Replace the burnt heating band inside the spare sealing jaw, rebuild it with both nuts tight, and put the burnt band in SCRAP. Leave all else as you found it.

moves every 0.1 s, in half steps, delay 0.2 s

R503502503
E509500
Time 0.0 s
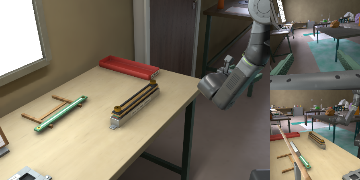C529 R611627513578507562563497422110e593543444

E533500
R501500502 E567500
E600500
E623500
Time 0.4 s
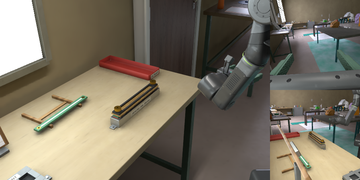C529 R611627513578507562563497422110e593544444

E632500
E626500
E605500
E571500
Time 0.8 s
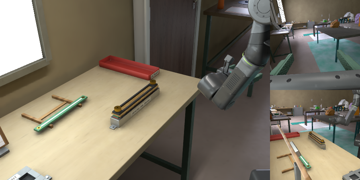C529 R611627513578507562563497422110e593543444

hold
hold
hold
hold
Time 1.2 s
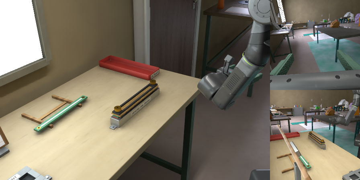C529 R611627513578507562563497422110e593543444

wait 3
E492500
E470500
E439500
E406500
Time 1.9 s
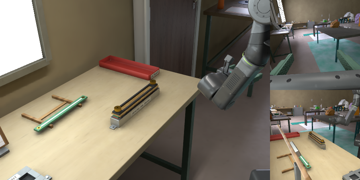C529 R611627513578507562563497422110e593543444

E378500
E359500
E352500
E356500
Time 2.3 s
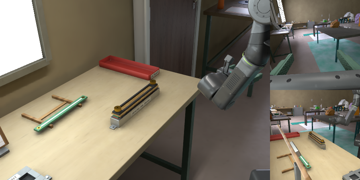C529 R611627513578507562563497422110e593543444

E372500
E399500
E434500
hold
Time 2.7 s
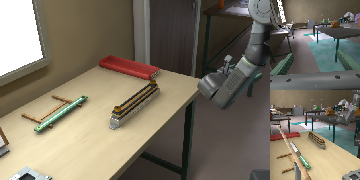C529 R611627513578507562563497422110e593543444

hold
hold
hold
hold
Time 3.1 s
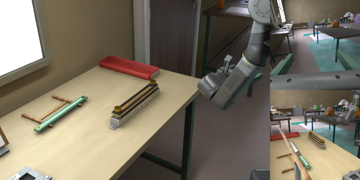C529 R611627513578507562563497422110e593543444

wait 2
B501497500
B503490500
B506480500
B508469500
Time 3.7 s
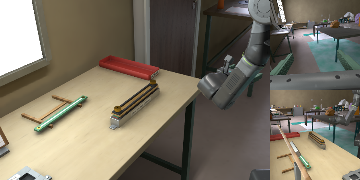C529 R611627513578507563563497422110e592543444

B511460500
B513451501
B515445500
B516441499
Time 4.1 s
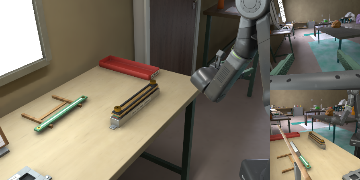C529 R606627529578507563563497422110e589544457

B517438499
B518436499
B518436500
B518437500
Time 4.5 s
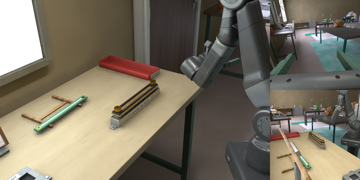C529 R600628556578507562563497422110e583543482

B517440500
B515445499
B513452500
B511460500
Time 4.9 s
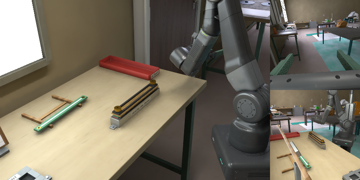C529 R593627582578507562563497422110e575543509

B509468500
B506477500
B503487500
hold
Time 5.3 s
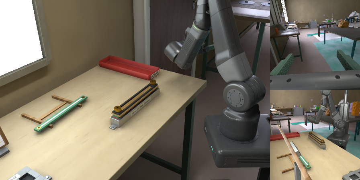C529 R589627598578507562563497422110e570543527

hold
hold
hold
hold
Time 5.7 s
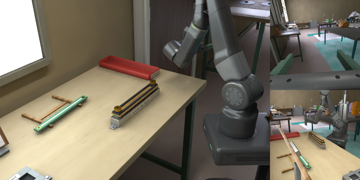C529 R588627600578507562563497422110e569543531

hold
hold
R486502486515504524460
R468506475531508552460
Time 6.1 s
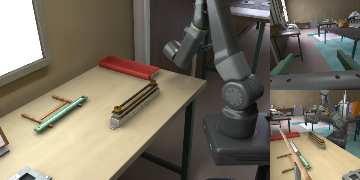C529 R588628600578507562563497422110e569544531

R455508465544512570460
R448510460547518580500
R444512459548526585460
R444512459548534585477
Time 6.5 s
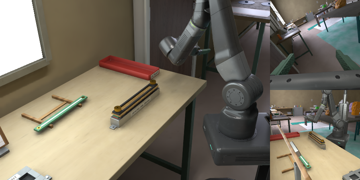C529 R581629595576523561550540423094e569541524

R444510459547540583500
R445510457546546582500
R444510456543552579500
R442510457539556577500
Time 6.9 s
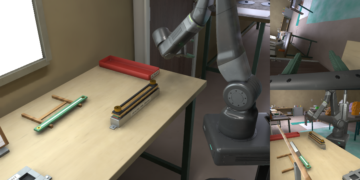C529 R568632586569548554491580441062e572537513

R441510458537560574500
R442510457532566572500
R442510457530572569500
R442508457526576567500
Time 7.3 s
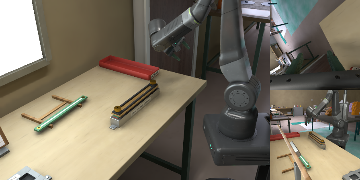C529 R555634577556570545429568482060e576535507

R441508456522578563500
R441510456516582560500
R440514457513586555500
R440516457507588552486
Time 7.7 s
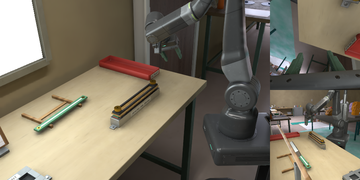C529 R542636568539586531412526540060e579534504

R440520454505590549500
R441524456499594545500
R441528456492594541500
R444532459490590535500
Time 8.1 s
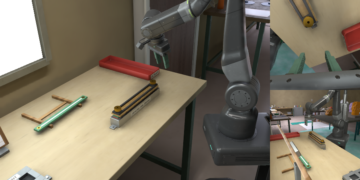C529 R529640558520597516454495588046e579534503

R456530467488572526500
R469524476490552519500
R484512487495528510500
hold
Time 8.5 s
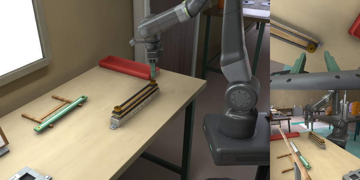C529 R518647550502600502513498599046e576534504

hold
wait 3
R503498497
hold
hold
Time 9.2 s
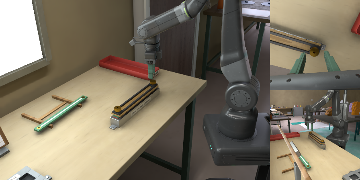C529 R517648549500600500520500598046e576535504

hold
R506522495500500500494
R509542492
R506546495
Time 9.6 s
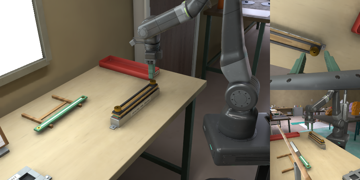C529 R517648549500600500520500598046e576535504

R503536497
R502520499
hold
R502500499
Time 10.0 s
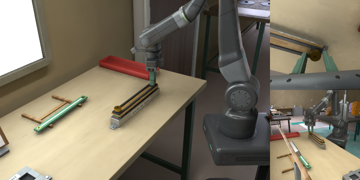C529 R518657548500600500520500598040e572536506

R502500499500500500460
hold
hold
hold
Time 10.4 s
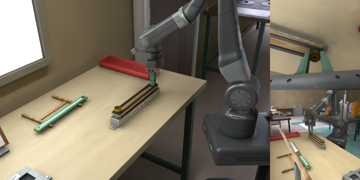C529 R518658549500600500520500598025e571536506

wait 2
R502498499500456500500
R502498499500410500500
R500498497500390500500
R500498497500388500500
R500498497500390500500
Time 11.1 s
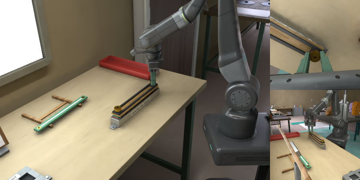C529 R518658549500600500488500599025e571536506

R500498497500390500500
R500498497500390500500
R502498496500390500500
R502498496500390500500
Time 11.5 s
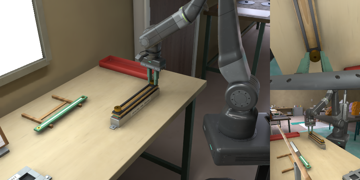C529 R518658549500600500419500558025e571536506

R502498496500390500500
R502498496500390500500
R502498496500390500500
R503498497502390499500
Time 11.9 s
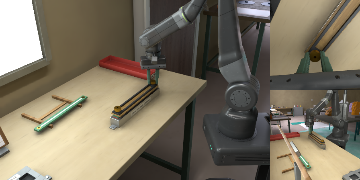C529 R518658549500600500402500480025e571536506

R503498497502390499500
R503498497502390499500
R503498497502390499500
R503498497502390499500
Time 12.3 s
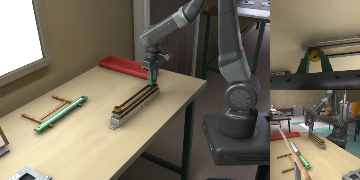C529 R518658549500600500448500414025e571536506

R503498497502390499500
R503498497502390499500
R503498497502390499500
R504498499500390500500
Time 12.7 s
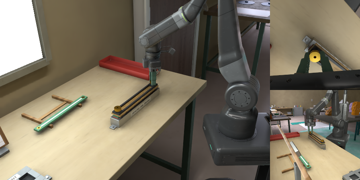C529 R518658549500600500528500404025e571536506

R504498499501390502500
R503498500501388502500
R502498499501388502500
R502498499501390502500
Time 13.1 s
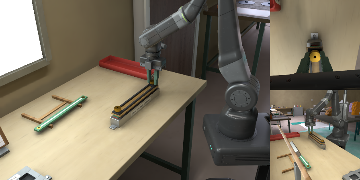C529 R518658548500600500590500455025e571536506

R502498499501390502500
R502498499501390502500
R502498499501396502510
R502498499500428500509
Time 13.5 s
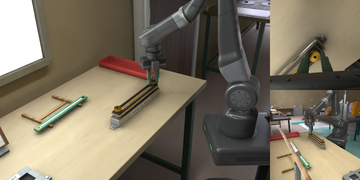C529 R518657548500600500593500536025e571536506

R502498499500464500500
hold
hold
R502500499501500502500
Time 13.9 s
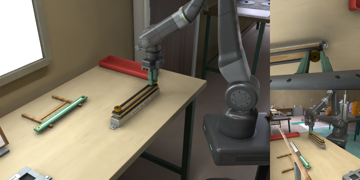C529 R518657548500600500561500579025e571536506

hold
hold
R500498500
hold
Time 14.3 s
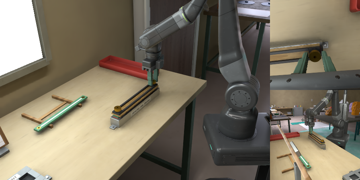C529 R518658548500600500560500580034e571536506

hold
hold
R502500499500546500500
R502500499500592500500
R502498499500610500500
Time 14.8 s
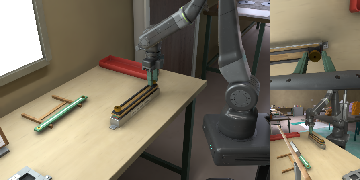C529 R518657549500600500560500580034e571536506

R502498499500612500500
R502500499500612500500
R502500499500612500500
R502498499501612502500
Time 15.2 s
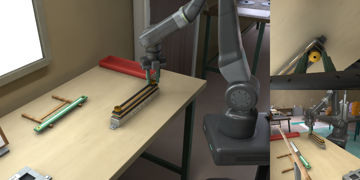C529 R518657548500600500599500517034e571536506

R502498499501612502500
R500500497500610500500
R499500498498610501500
R500498500500612500500
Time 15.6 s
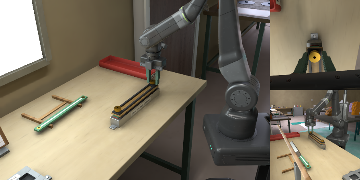C529 R518657548500600501579501438034e572536506

R503498500500612500500
R502500499500612500500
R502500499500612500500
R502498499500610500500
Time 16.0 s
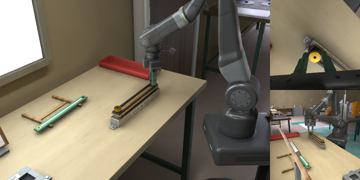C529 R518657549500600500507500400034e571536506

R502498499500610500500
R502500499500612500500
R502500499501612502500
R500498500501612502500
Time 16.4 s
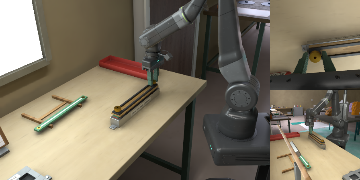C529 R518657548500600500431500428034e571536506

R500498497498612501500
R502500499498612501500
R502500499500610500500
R502498499500610500500
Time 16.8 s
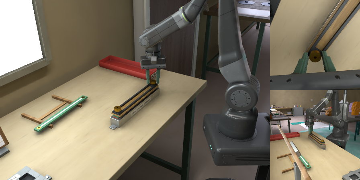C529 R518657548500600500400500503034e571536506

R502498499500612500500
R500500500500612500500
R500500500500604500466
R502498499500572500500
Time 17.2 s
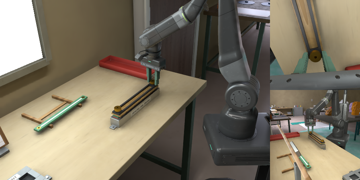C529 R518657548500600500435500576034e571536506

R502498499501536502500
R502500499501514502500
hold
hold
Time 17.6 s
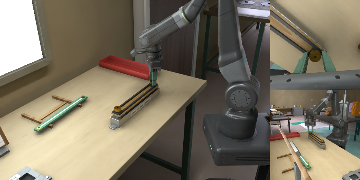C529 R518657549500600500484500599031e571536506

hold
hold
R502500499500452500500
R502500499500406500500
R502500499502390499500
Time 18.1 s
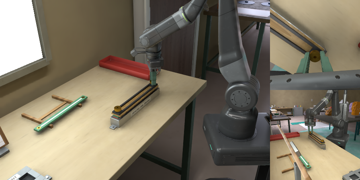C529 R518657549499600500482500598025e571536506

R500500497502390499500
R500500497500388500500
R500500497500388500500
R503500497502388499500
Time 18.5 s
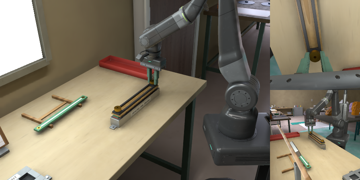C529 R518657549500600500416500554025e571536506

R503500497502388499500
R503500497500388500500
R503500497500390500500
R503500497502390499500
